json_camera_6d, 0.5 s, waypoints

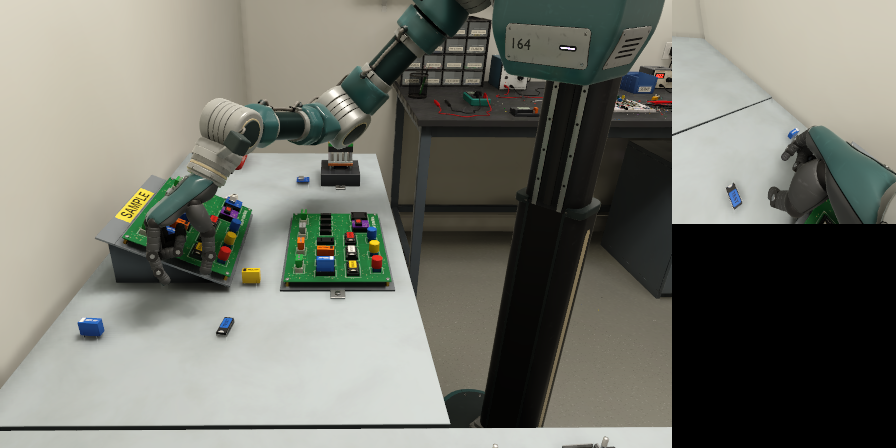R -218 67 724, 13 98 17, -91 19 -38, 26, tips 15 18 124, 15 75 126, 7 44 75, -10 40 66, -21 39 59. Base. Camera 456, 1 -90 -44
{"arm": {"position": [-0.218, 0.067, 0.724], "rotation": [0.405, 0.105, -0.908, -0.905, 0.186, -0.382], "gripper": 0.026, "thumb": [0.015, 0.018, 0.124], "index": [0.015, 0.075, 0.126], "middle": [0.007, 0.044, 0.075], "ring": [-0.010, 0.040, 0.066], "little": [-0.021, 0.039, 0.059]}, "base": [0.000, 0.000, 0.000]}

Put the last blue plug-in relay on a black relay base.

{"arm": {"position": [-0.328, 0.098, 0.694], "rotation": [-0.004, 0.030, -1.000, -1.000, -0.011, 0.004], "gripper": 0.027, "thumb": [0.015, 0.018, 0.124], "index": [0.015, 0.075, 0.126], "middle": [0.007, 0.044, 0.075], "ring": [-0.010, 0.041, 0.066], "little": [-0.021, 0.039, 0.060]}, "base": [0.000, 0.000, 0.001]}
